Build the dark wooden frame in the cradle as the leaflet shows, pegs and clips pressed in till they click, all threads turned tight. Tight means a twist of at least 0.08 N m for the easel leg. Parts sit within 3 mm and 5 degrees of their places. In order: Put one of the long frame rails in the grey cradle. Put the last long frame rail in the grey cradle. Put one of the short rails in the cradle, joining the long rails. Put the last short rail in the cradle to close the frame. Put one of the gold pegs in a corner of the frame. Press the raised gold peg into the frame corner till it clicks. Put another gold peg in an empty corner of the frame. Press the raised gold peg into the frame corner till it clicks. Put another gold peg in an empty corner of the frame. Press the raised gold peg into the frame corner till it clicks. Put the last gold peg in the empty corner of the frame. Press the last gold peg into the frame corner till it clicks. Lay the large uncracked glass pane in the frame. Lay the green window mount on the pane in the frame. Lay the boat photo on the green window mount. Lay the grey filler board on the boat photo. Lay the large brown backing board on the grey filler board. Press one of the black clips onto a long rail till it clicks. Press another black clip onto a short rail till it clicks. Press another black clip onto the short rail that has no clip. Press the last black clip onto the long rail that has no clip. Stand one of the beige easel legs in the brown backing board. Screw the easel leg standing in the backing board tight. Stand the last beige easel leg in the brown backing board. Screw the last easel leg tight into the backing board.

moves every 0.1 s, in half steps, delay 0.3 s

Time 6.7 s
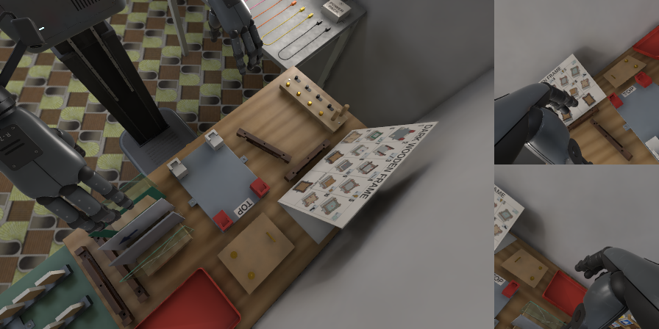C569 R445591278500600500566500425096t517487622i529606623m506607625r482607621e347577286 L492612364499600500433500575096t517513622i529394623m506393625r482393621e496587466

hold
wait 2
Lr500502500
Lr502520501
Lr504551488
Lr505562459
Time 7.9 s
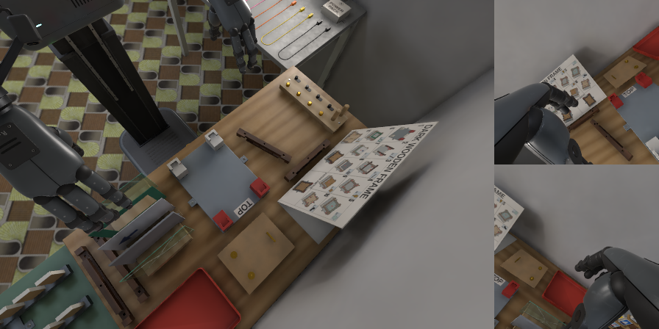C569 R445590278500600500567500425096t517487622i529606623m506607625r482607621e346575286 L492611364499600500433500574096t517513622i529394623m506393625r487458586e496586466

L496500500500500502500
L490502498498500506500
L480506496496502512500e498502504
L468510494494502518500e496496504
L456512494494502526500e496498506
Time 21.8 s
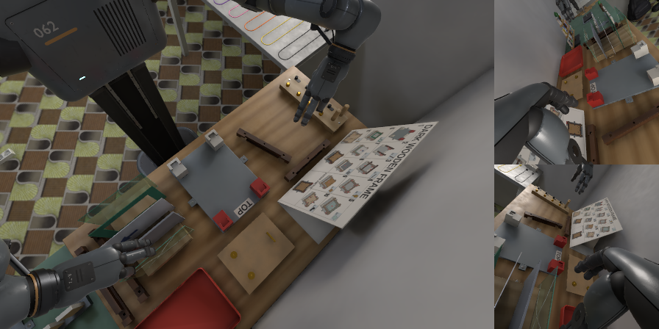C569 R437638248501600500592499539093t517492623i528600625m506602625r487540567e351631280 L547643351500600500546500589096t517513622i529394623m506393625r487460567e509624434

R432544464502484502500t500510500i499488500m500488500e454474508
R432546464500482502500t500511500i499490500m500489500e466482508
R434546466500482500500t500510500i500495500m500495500e464472506
R436544466500482502500t500498500i500499500m500499500e468472502
R434546466500484502500t500509499i499493499m500494499r500500498e482484502
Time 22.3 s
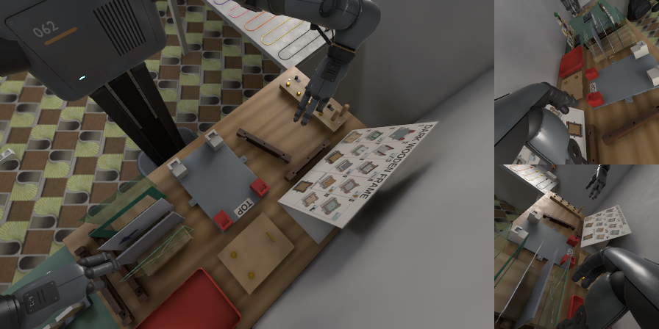C569 R421641240500600500586499552058t517508624i527582625m506583625r487540567e343626280 L547643351500600500545500589096t517513622i529394623m506393625r487460567e509625434

R436550466500484502500t500500499i500498500m500498500r500500499e482480500
R444556470498484502500t500504499e480472496
R454566476498488500500r500500501e490488498
R470578486500492500500
R488582494i500501500
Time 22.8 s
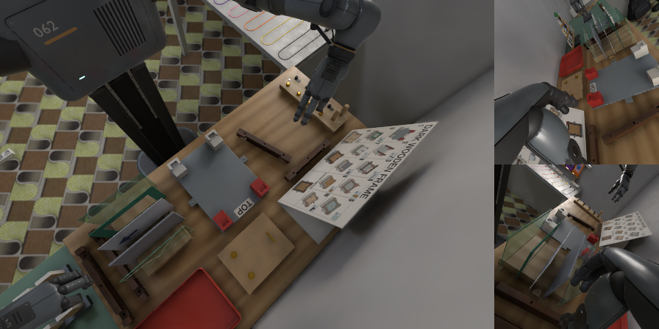C569 R404654231500600501576500565043t517517623i526575624m506576624r487540566e336620281 L547643351500600500545500589096t517513622i529394623m506393625r487460567e509624434

R498584498
R500582500
R500572500
R500560500
R502544502
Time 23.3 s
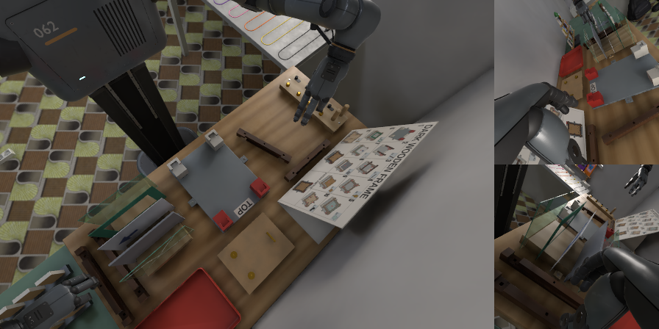C569 R398676228500600501572500569044t517517623i526577625m506577625r487540567e337622282 L547643351500600500545500589096t517513622i529394623m506393625r487460567e509625434

R500530500
R500516500
hold
hold
hold
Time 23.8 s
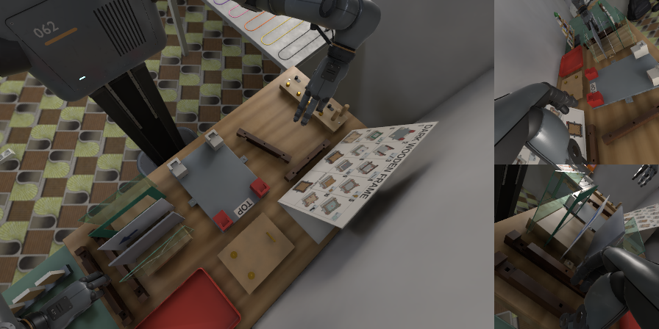C569 R398690228500600501572500569044t517517623i526577625m506577625r487540567e341626283 L547643351500600500545500589096t517513622i529394623m506393625r487460567e509625434

hold
R500514502t500502501i500497500m500497500
R498530502500500502500t500504501i500495500m500495500
R498534502m500495500
R500530502t500505500i500495500m500495500
R500524502t500505500i500495500m500495500
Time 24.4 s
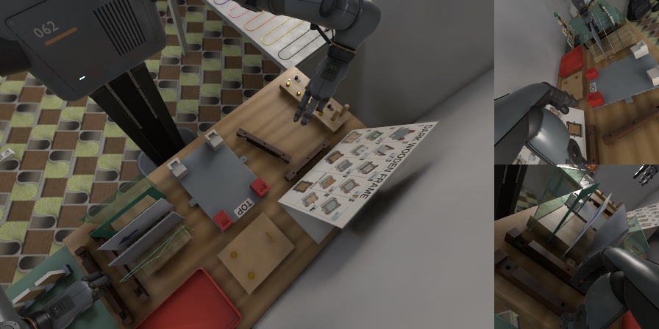C569 R398692228499600501573500569042t517518624i526576625m506576625r487540567e341626283 L547643351500600500545500589096t517513622i529394623m506393625r487460567e509625434

R500518500498498500500t500505500i500495500m500495500
R500510500t500505500i500495500m500495500
R500506500t499505500i500495500m500495500
Rt499505500i500495500m500495500
Rt500505500i500495500m500495500
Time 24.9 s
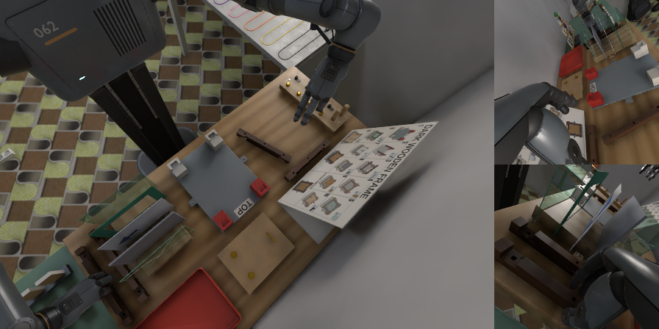C569 R398699228499600500572501570027t517525624i525568625m506568625r487540567e344628283 L547643351500600500545500589096t517513622i529394623m506393625r487460567e509625434

Rt500506500i499495500m500495500
Rt500503500m500495500
Rt501510497i500496498m500496498r500500499
Rt502520493i499491497m500492496r500500497
Rt503528489i499488495m500489494
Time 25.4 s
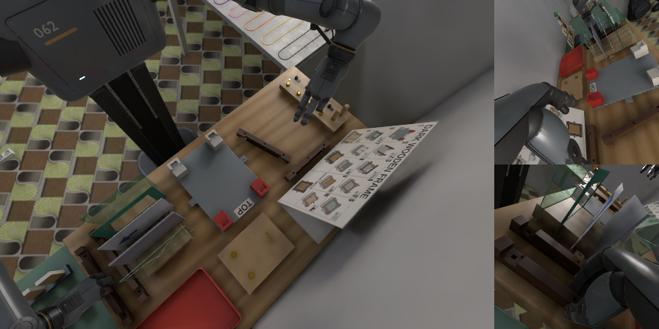C569 R398699228499600500572501570015t517530624i525562625m506562625r487540567e344629283 L547643351500600500545500589096t517513622i529394623m506393625r487460567e509625434

Rr500500497
Ri499485495m500487494r500500497
Rr500500497
R500494500i499486495r500500497
R500474500
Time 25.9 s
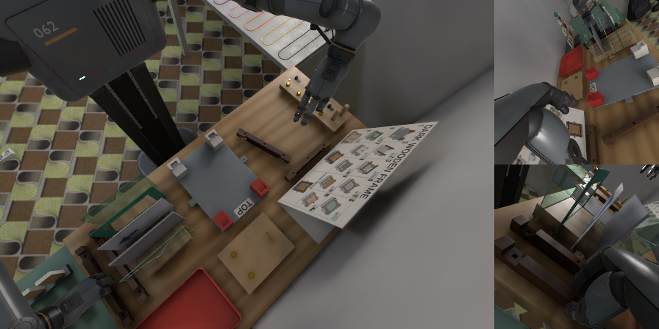C569 R398699228499600500572501570012t516533623i525562625m506561625r487540564e344629283 L547643351500600500545500589096t517513622i529394623m506393625r487460567e509625434

R500450500r500500497
R500422500
R498398500502502500500
R498392502t504526490r500501498
R500390500
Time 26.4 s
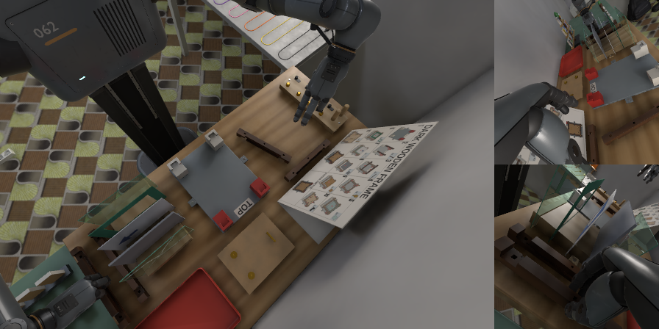C569 R398692228499600500572501569012t516533624i525561625m506561625r487540559e342627283 L547643351500600500545500589096t517513622i529394623m506393625r487460567e509625434

R500390500
R502392502r500502499
R512398514e480456486
R528410528e478450486
R550444552e488474496
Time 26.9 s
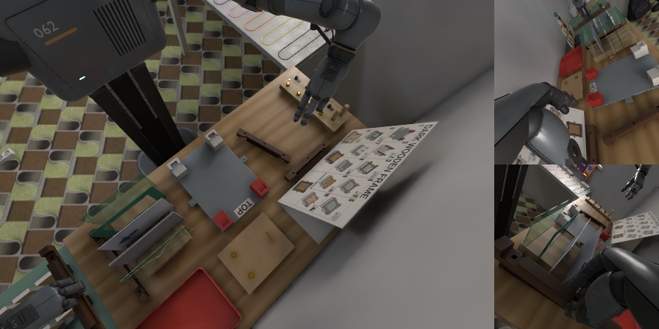C569 R398662228499600500573501569012t516533624i525561625m506561625r487541557e335619282 L547643351500600500546500589096t517513622i529394623m506393625r487460567e509625434

R568478570e498500504
R578494578e504512504
R578498578
R578500578
R578500576
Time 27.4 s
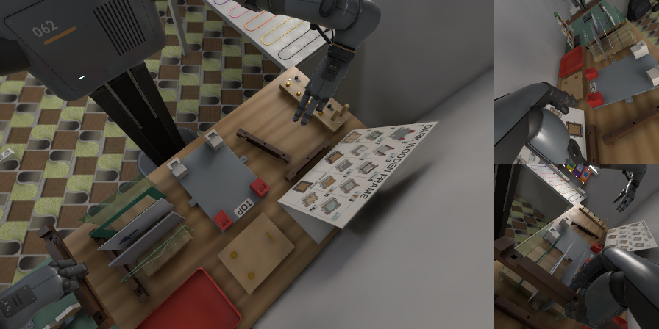C569 R410646241498600500572501569012t516533624i525561625m506561625r486543556e332612280 L547643351500600500546500589096t517513622i529394623m506393625r487460567e509624434

R580500578e534532490
R582498576e542534488
R582498572
R584498572
R582500576
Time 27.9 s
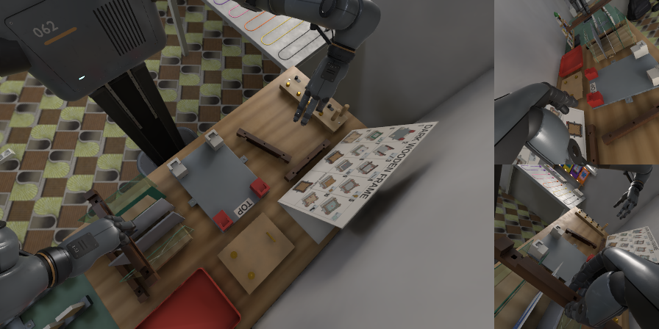C569 R431646263498600500573501569012t516533624i525561625m506561625r486543556e337617278 L547643351500600500545500589096t517513622i529394623m506393625r487460567e509625434

R578500578
R574500582
R570506580
R558534568
R542566552
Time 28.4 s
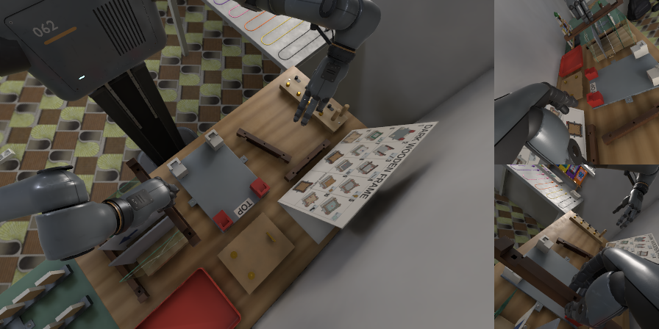C569 R453646283498600500573501569012t516533624i525561625m506561625r486543556e353622272 L547643351500600500545500589096t517513622i529394623m506393625r487460567e509624434

R522592528
R506606508
R500604498e486528532
R498592498
R498570500
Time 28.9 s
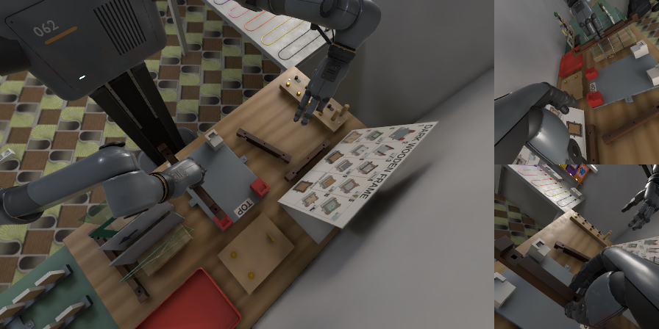C569 R465662297498600500573501569012t516533624i525561625m506561625r486543556e364630273 L547643351500600500545500589096t517513622i529394623m506393625r487460567e509624434

R500546500
R500524498
hold
hold
R498498500
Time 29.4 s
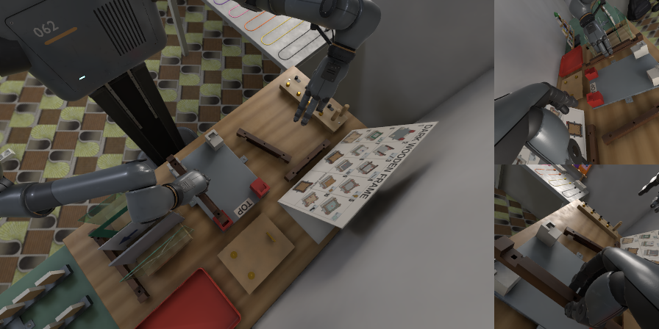C569 R465681297499600501573500569012t516533624i525561625m506561625r486543556e362635279 L547643351500600500546500589096t517513622i529394623m506393625r487460567e509624434

hold
R500502498504500496500
R502508494510500490500
R500510492512500488500
R500510492510502488500
R500510494506500492500
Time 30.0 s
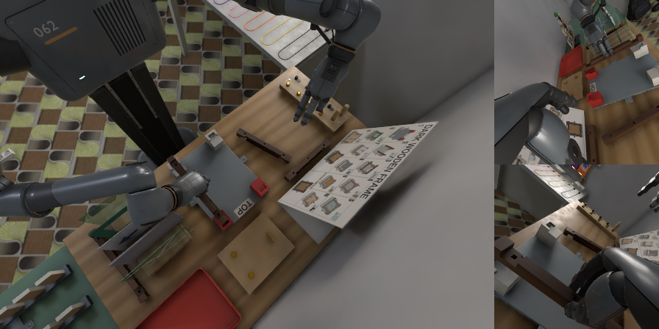C569 R465682297501600503573497569012t516533624i525561625m506561625r486543556e361635279 L547643351500600500545500589096t517513622i529394623m506393625r487460567e509624434

R500510496506500494500
R502510498506500494500
R502508498
R500504498
hold
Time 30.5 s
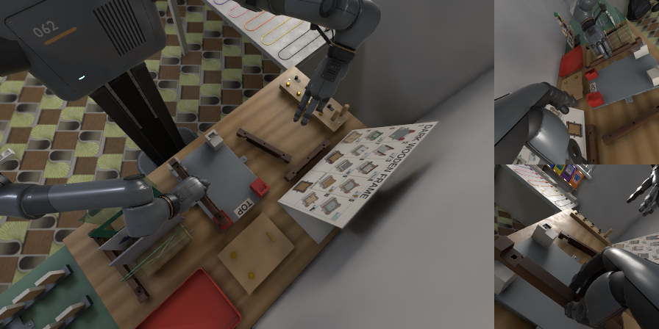C569 R465685296510599511572486568012t516533624i525561625m506561625r486543556e358635281 L547643351500600500545500589096t517513622i529394623m506393625r487460567e509624434

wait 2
R500502500
R500504502
R498504504
R496504504
R494504504
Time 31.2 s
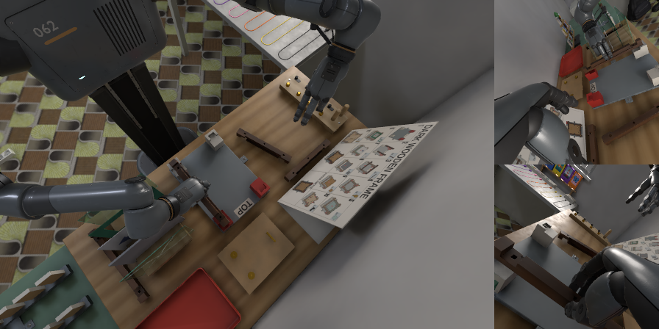C569 R466686295511599511572484568012t516533624i525561625m506561625r486543556e358636282 L547643351500600500545500589096t517513622i529394623m506393625r487460567e509624434

R494504504
R494504500
R494502498
R492502496
R494502496498500502500
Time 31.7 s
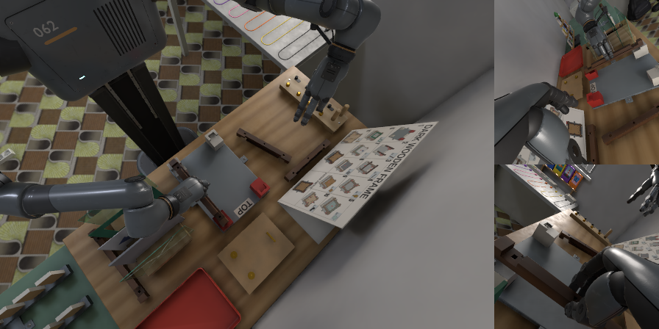C569 R465687296511599511572484568012t516532624i525561625m506561625r486543556e357636282 L547643351500600500545500589096t517513622i529394623m506393625r487460567e509624434

R498504500494500506500t505525490i499486495
R502504502490500512500
R506504504488500514500
R506502506488500512500
hold
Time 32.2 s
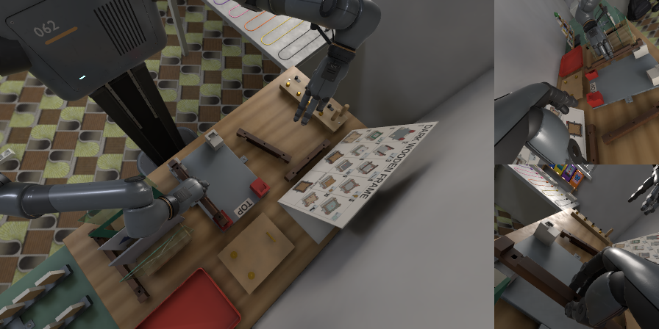C569 R465687296509599510572487568012t516533624i525561625m506561625r486543556e358636282 L547643351500600500545500589096t517513622i529394623m506393625r487460567e509624434

R502498502498500502500
hold
hold
hold
R500502500
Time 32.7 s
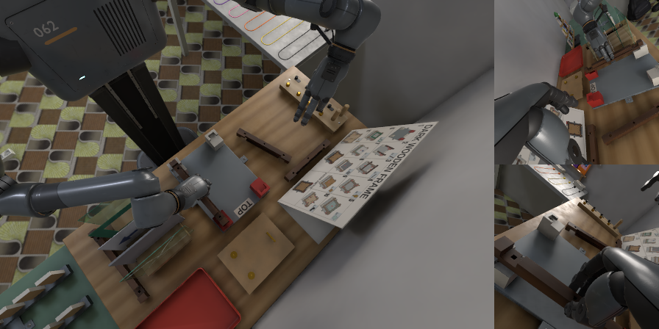C569 R465687296501600502573498569012t517533624i525561625m506561625r486543556e362636281 L547643351500600500546500589096t517513622i529394623m506393625r487460567e509624434

hold
R500504500
hold
hold
R498502500t504522492i499488496m500488495
R498504500t501509497i500495498m500495498
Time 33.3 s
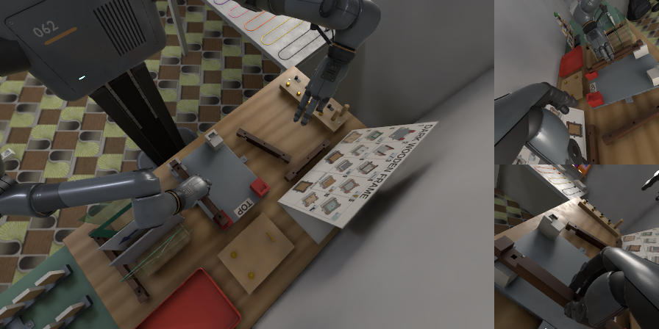C569 R465688296501600502573498569012t517533624i525561625m506561625r486543556e362636281 L547643351500600500546500589096t517513622i529394623m506393625r487460567e509624434

Rt500499500i500501500m500501500
R500500500t500499500
R500494500t500499500i500502500m500502500
R500484500t500499500i500502500m500502500
R500472500t500496500i500504500m500504500
R500468500t500490500i501509500m500509500r500499505
R500478500t500492500
Rr500499505
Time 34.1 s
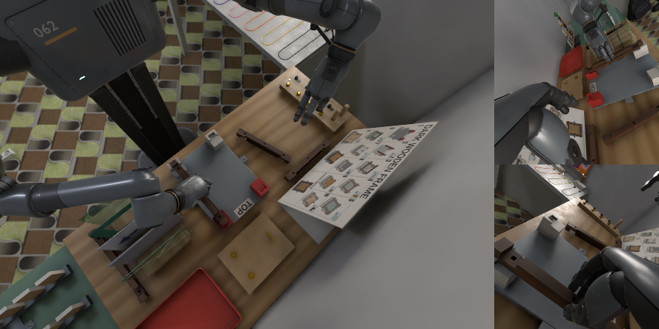C569 R465687296501600502573498569018t516530624i525564625m506563625r486543556e362636280 L547643351500600500545500589096t517513622i529394623m506393625r487460567e509625434

Ri500501500r500499505
Rr500499505
R498496500t500499500i500501500m500501500r500499504
R498476500t500493500i501507500m500507500
R500452500t501488500i501513500m500512500
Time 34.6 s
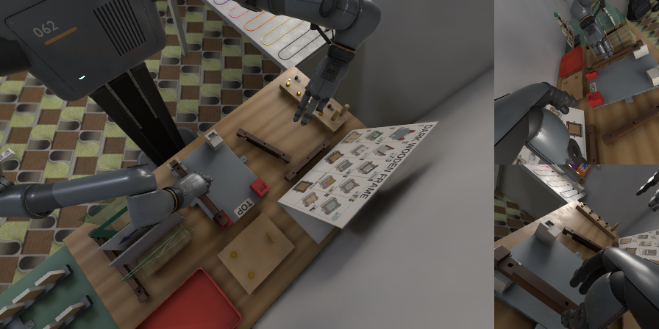C569 R465682296501600502573498569035t516521624i526572625m506572625r487542562e361635279 L547643351500600500545500589096t517513622i529394623m506393625r487460567e509624434

R500426500t501483500i502516500m500516500r500500501
R500406500t500482500i502517500m500518500
R496398496t500485500i501513500m500514500
R488402488i501508500e504478476
R466426464e480476484
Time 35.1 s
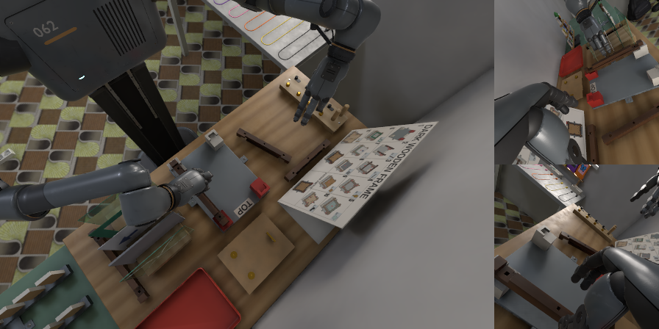C569 R465672296501600502573498569057t517511624i527584625m506583625r487541566e361633277 L547643351500600500546500589096t517513622i529394623m506393625r487460567e509624434

R444454442e454468492
R430480430e438468504
R424496424
R422502426500498502500
R420502430
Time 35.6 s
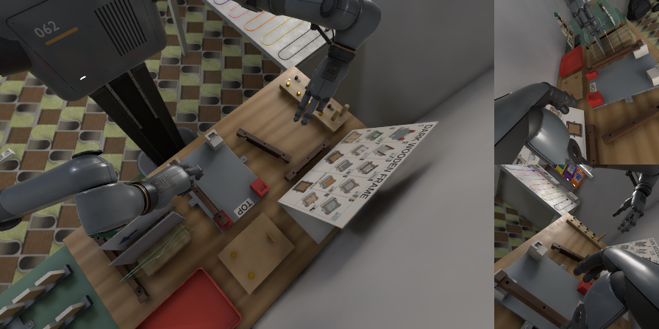C569 R459650289501600502573498569086t517495624i528597625m506597625r487541567e357626272 L547643351500600500545500589096t517513622i529394623m506393625r487460567e509625434

R420502434
R418502432
R418502430500498500500
R418502428
R420502430
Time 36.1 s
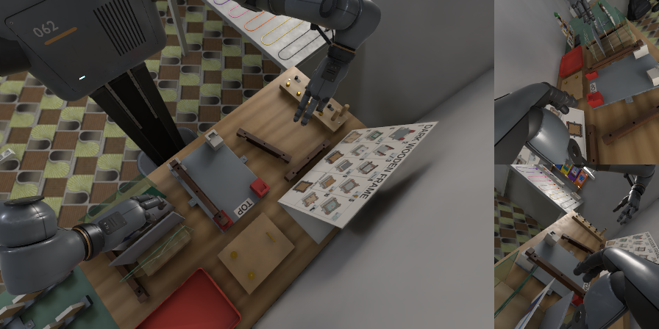C569 R437649269501600502572498569086t517495624i528597625m506597625r487541567e339617276 L547643351500600500546500589096t517513622i529394623m506393625r487460567e509624434

R422502428
R422502428500498502500
R424504430
R428518432
R436538440
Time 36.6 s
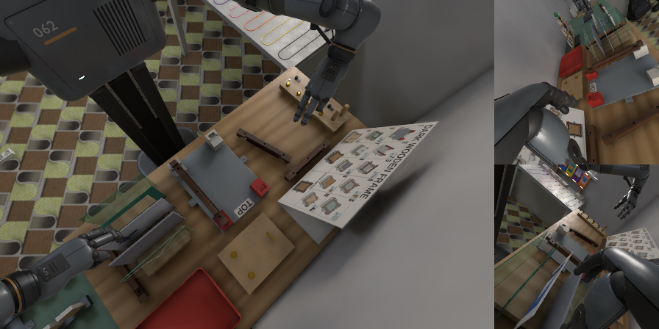C569 R415649250502600502571497570086t517495624i528597625m506597625r487541567e330612282 L547643351500600500545500589096t517513622i529394623m506393625r487460567e509624434

R458568462
R484594484498498502500
R496606496
R502604500
R502596502
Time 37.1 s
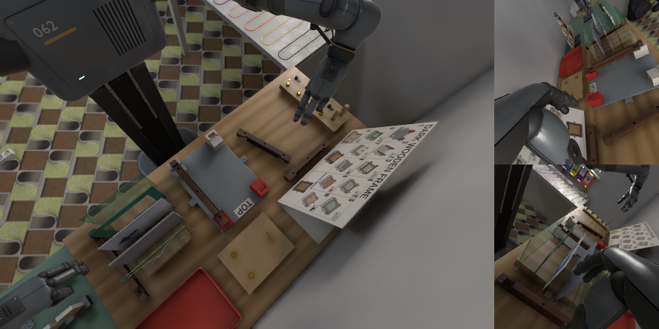C569 R398658234501600503571497571086t517495624i528597625m506597625r487541567e330612282 L547643351500600500545500589096t517513622i529394623m506393625r487460567e509624434

R502584502
R500560500
R500542500
R500520500
hold
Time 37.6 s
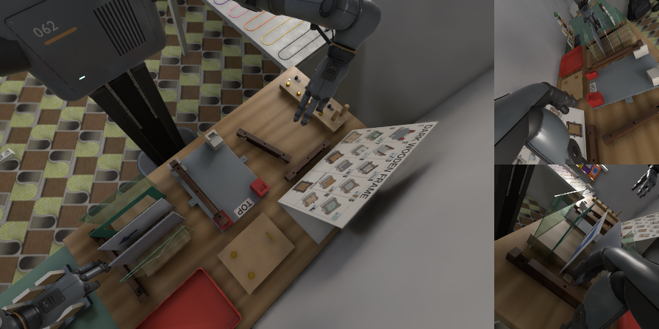C569 R398684233501600502570498571086t517495624i528597625m506597625r487541567e335621283 L547643351500600500545500589096t517513622i529394623m506393625r487460567e509624434

R500500502
hold
R502500502
R508504510
R514508518
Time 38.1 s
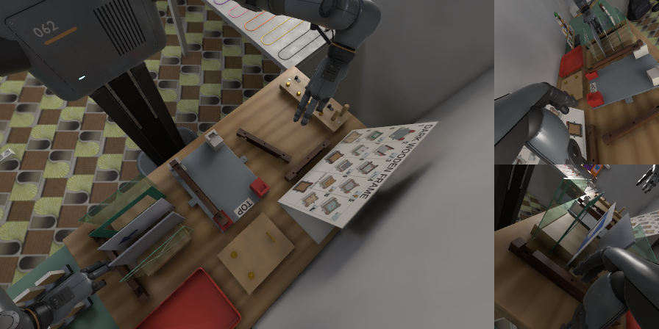C569 R397690233501600502570498571086t517495624i528597625m506597625r487541567e337623284 L547643351500600500545500589096t517513622i529394623m506393625r487460567e509624434

R514512522
R514514522
R510520514
R504526506
R502530500
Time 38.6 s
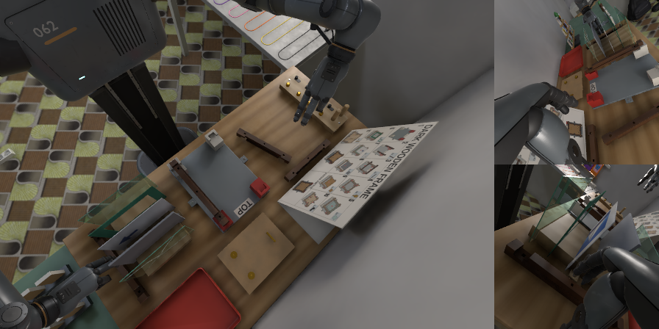C569 R400692237501600502570498571086t517495624i528597625m506597625r487541567e336624285 L547643351500600500545500589096t517513622i529394623m506393625r487460567e509624434

R500528500
R500516500
hold
hold
hold
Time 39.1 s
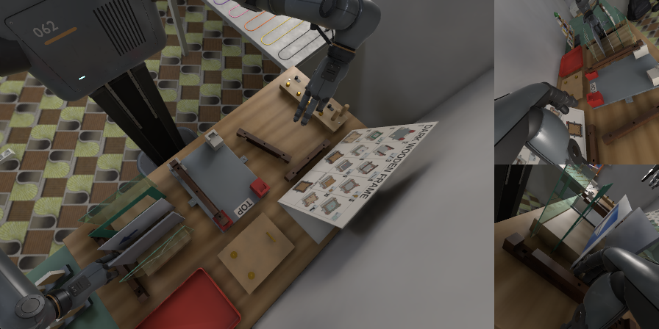C569 R401699238501600502570498571086t517495624i528597625m506597625r487541567e338627286 L547643351500600500545500589096t517513622i529394623m506393625r487460567e509624434

Rt500504500i500496500m500496500
hold
Ri500496500m500496500
Rt500503500i500496500m500495500
Rt500503500i500496500
Rt500503500i500496500m500495500
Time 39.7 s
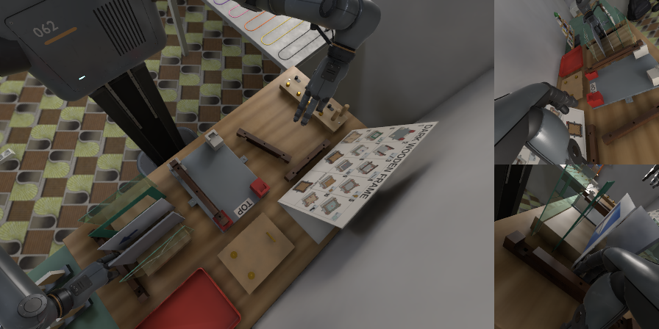C569 R401699238501600502570498571079t517498624i528594625m506595625r487541567e338627286 L547643351500600500545500589096t517513622i529394623m506393625r487460567e509624434

Rt500503500i500496500m500495500
Rt500503500i500496500m500495500
Rt500503500i500496500m500495500
Rt500503500i500496500m500495500
Rt500503500i500496500m500495500
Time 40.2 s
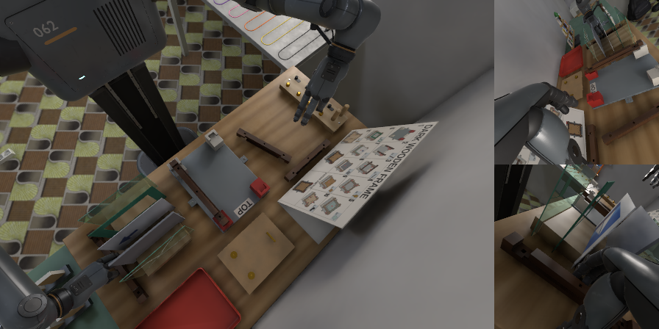C569 R401699238501600502570498571069t517503624i527589625m506588625r487541567e338627286 L547643351500600500545500589096t517513622i529394623m506393625r487460567e509624434

Rt500503500i500496500m500495500
Rt500503500i500495500m500494500
Rt499503500i500495500m500494500
Rt499503500i500495500m500494500
Rt500504500i500495500m500494500
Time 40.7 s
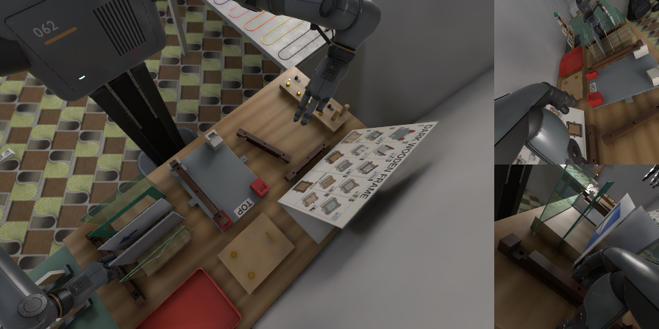C569 R401699238501600502570498571059t517507624i527583625m506581625r487541567e338627286 L547643351500600500545500589096t517513622i529394623m506393625r487460567e509624434

Ri499495500m500494500
Rt500504500i499494500m500494500
Rt500505500i499494500m500493500
Rt500505500i499494500m500493499
Rt500505500i499494500m500493499
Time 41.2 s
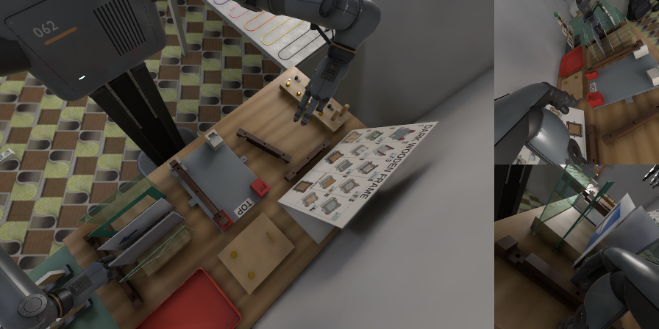C569 R401699238501600502570498571046t517512624i526575625m506573625r487541567e338627286 L547643351500600500545500589096t517513622i529394623m506393625r487460567e509624434

Rt500506500i499494500m500493500
Rt500506500i499494500m500494500
Rt500506500i499494500m500494500
Rt500506499i499494499m500500499
Rt500507499i499493499
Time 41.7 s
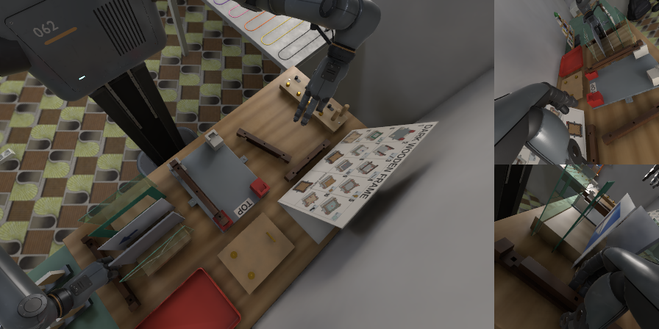C569 R401699238501600502570498571030t517518624i525566625m506563625r487541567e338627286 L547643351500600500545500589096t517513622i529394623m506393625r487460567e509624434

Rt500506500i499494500
Rt500501500i500501500m500499500
Rt501509498i500496498m500495498r500500499
Rt502519494i499491495m500491496r500500497
Rt502525492i499487495m500489495
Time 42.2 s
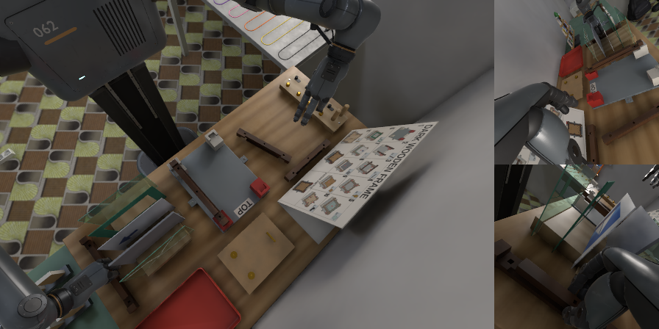C569 R401699238501600502570498571017t517526624i524558625m506561624r487541567e338627286 L547643351500600500545500589096t517513622i529394623m506393625r487460567e509624434

Ri499487495r500500497
Rt503524492i499486495m500489496r500500497
Rr500500497
Rr500500497
Rr500500497
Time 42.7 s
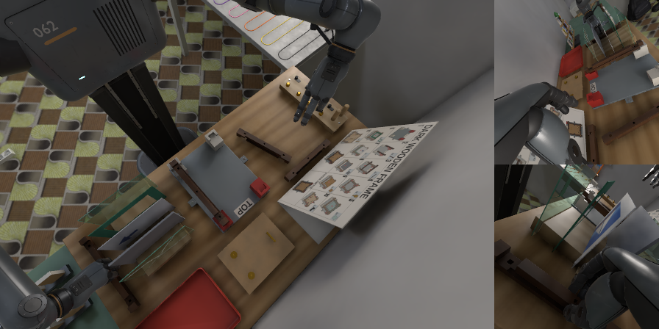C569 R401699238501600502570498571013t516529623i524558624m506558623r487541563e338627286 L547643351500600500545500589096t517513622i529394623m506393625r487460567e509624434

hold
Rr500501497
hold
hold
Rr500501499
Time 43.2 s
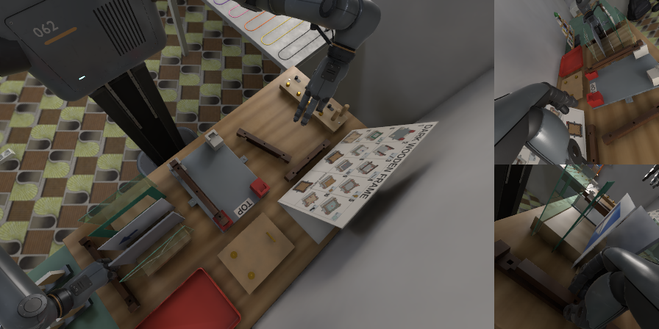C569 R401699238501600502570498571012t517529623i524558624m506558624r487541559e338627286 L547643351500600500545500589096t517513622i529394623m506393625r487460567e509624434

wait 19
R500476500
R500448500
R498418500
R498400500
R498390500
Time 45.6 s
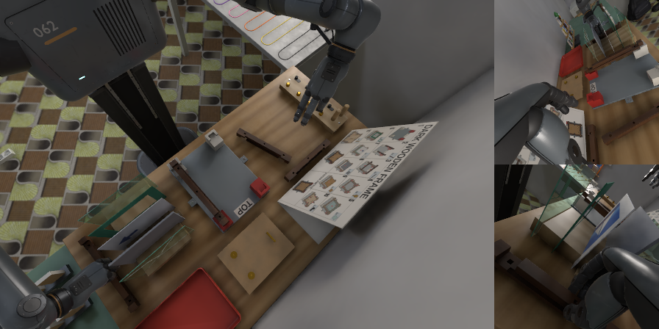C569 R401697238501600502570498571012t517529623i524558624m506558624r486542557e338626286 L547643351500600500545500589096t517513622i529394623m506393625r487460567e509624434

R500390500
R500390500
R504392502
R520404518
R540420536e494480490
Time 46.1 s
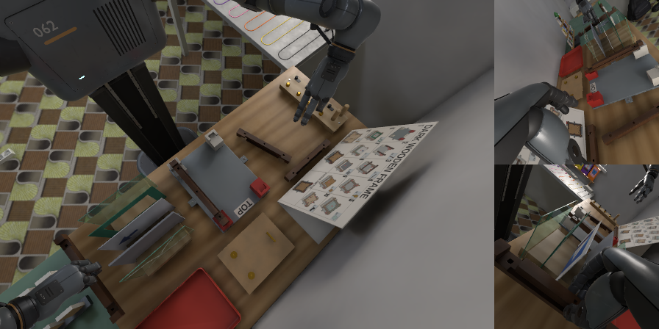C569 R401671238501600501570499571012t517529623i524558624m506558624r486542557e331618285 L547643351500600500546500589096t517513622i529394623m506393625r487460567e509624434

R560452554500502500500e500490492
R574480568
R580494574
R582496574
R582498574502502498500
